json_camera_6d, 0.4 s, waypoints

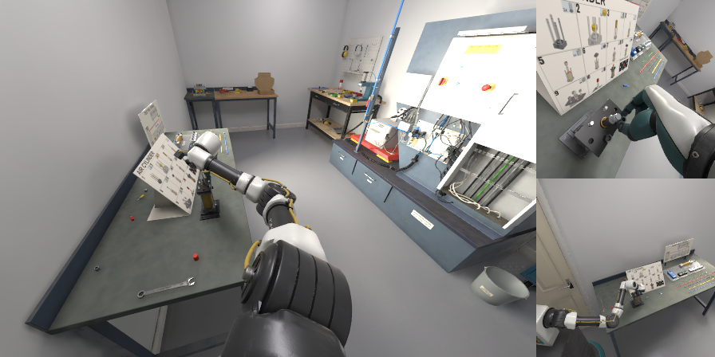R -273 -11 807, -2 81 58, -47 -52 71, 2, tips 16 34 124, 17 57 125, 7 45 63, -10 43 56, -22 42 51. Base. Head -74 35. Camera 1510, 1 -82 -58
{"arm": {"position": [-0.273, -0.011, 0.807], "rotation": [-0.882, 0.261, -0.392, -0.471, -0.518, 0.714], "gripper": 0.002, "thumb": [0.016, 0.034, 0.124], "index": [0.017, 0.057, 0.125], "middle": [0.007, 0.045, 0.063], "ring": [-0.010, 0.043, 0.056], "little": [-0.022, 0.042, 0.051]}, "base": [0.000, 0.000, 0.000], "head": [-1.300, 0.608]}

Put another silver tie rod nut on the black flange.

{"arm": {"position": [-0.273, -0.004, 0.813], "rotation": [-0.882, 0.256, -0.396, -0.471, -0.521, 0.712], "gripper": 0.000, "thumb": [0.019, 0.046, 0.120], "index": [0.018, 0.047, 0.122], "middle": [0.007, 0.045, 0.063], "ring": [-0.011, 0.043, 0.056], "little": [-0.021, 0.041, 0.052]}, "base": [0.000, 0.000, 0.000], "head": [-1.299, 0.608]}
